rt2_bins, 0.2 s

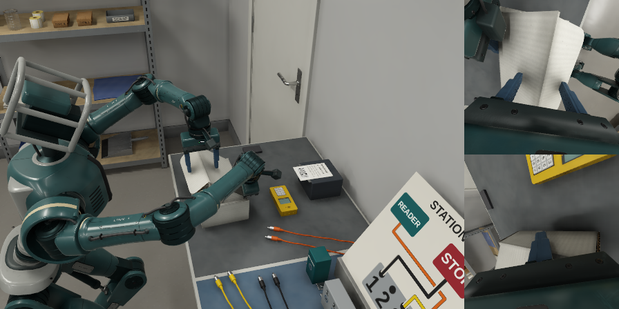R 584 -34 924, 6 55 -83, 2 -84 -55, 0. L 455 -9 1014, 3 1 -100, -100 0 -3, 75. Base. Camera 298 -1069 1796, 19 80 -57, 97 -23 0

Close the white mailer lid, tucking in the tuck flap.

0 128 128 128 128 128 128 255 132 127 124 129 113 128 89 128 128 128
